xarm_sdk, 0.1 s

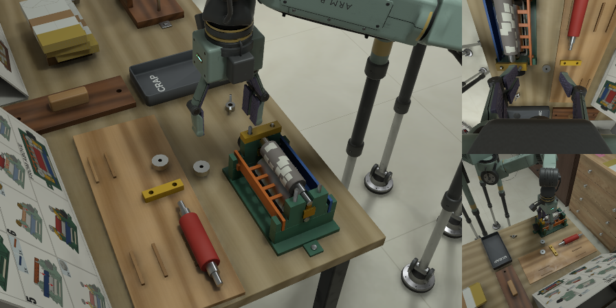R 726 -93 921, 2 0 -100, 92 -39 1, 76. Camera 1224 328 1514, -54 -44 -72, -65 76 2
arm.set_servo_cartesian([725.8, -93.1, 920.7, 179.2, -0.3, 67.0])
arm.set_gripper_position(542)

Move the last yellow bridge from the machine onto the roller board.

arm.set_servo_cartesian([681.2, -69.7, 920.2, 179.9, -0.1, 67.0])
